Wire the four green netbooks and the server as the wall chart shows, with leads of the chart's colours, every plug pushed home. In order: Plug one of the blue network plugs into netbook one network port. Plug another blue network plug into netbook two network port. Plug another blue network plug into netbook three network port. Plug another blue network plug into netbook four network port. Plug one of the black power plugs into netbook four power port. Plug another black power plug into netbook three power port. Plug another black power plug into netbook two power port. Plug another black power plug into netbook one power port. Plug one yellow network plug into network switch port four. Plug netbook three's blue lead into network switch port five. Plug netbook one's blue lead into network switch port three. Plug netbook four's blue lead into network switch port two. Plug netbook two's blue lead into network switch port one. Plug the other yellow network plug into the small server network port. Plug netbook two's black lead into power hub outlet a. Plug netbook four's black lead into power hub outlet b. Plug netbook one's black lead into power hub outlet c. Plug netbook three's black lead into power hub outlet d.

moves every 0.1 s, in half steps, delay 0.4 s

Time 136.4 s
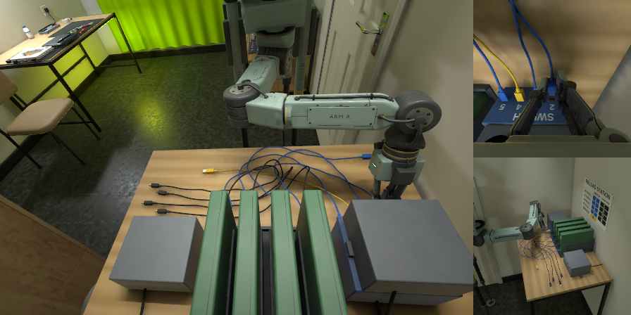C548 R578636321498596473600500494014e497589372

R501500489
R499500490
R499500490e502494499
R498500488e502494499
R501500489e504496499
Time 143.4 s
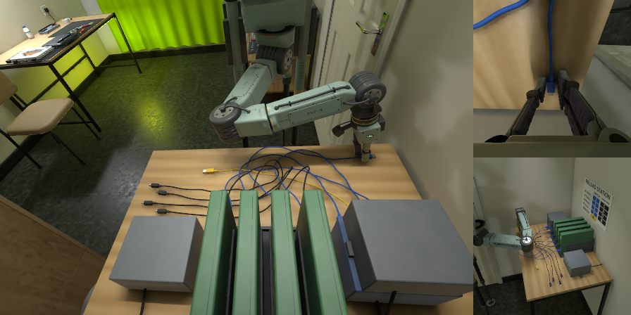C548 R588645372526597499503500600020e484607377

hold
hold
R500492500
R499476498
R499460492500510500500e505470496
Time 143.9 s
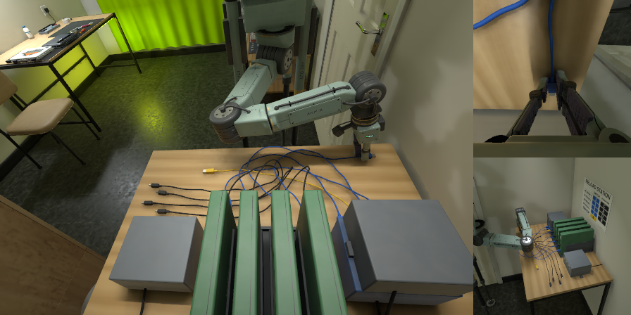C548 R588645372526597499503500600014e484607377

R498448475500526500500e507460496
R499452460500540500500e507458496
R500472451500548500500
R501488447500554500500
R501494447500554500500
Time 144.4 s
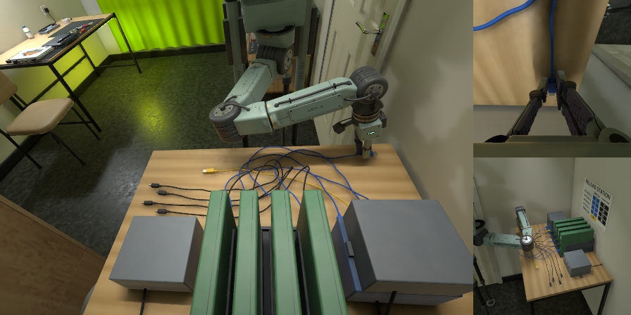C548 R588640371526597499505500600014e485604377

R499492448500554500500
R499492448500554500500e515474495
R499496448498554501500
R501496447498554501500
R501498447497552499500
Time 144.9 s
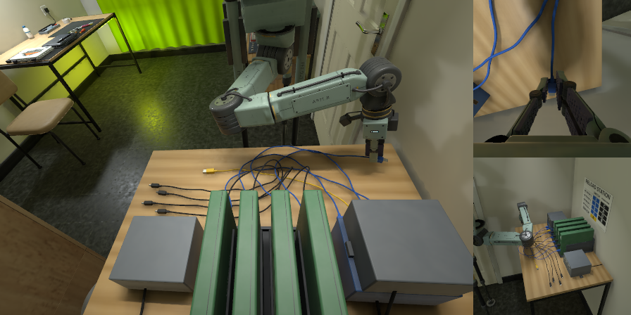C548 R588633359523597488546500589014e487597376

R499500448500554500500
R498502450500552500500e525484492
R499502448498554501500e527484491
R499502448498552501500e533484491
R499504448500552500500
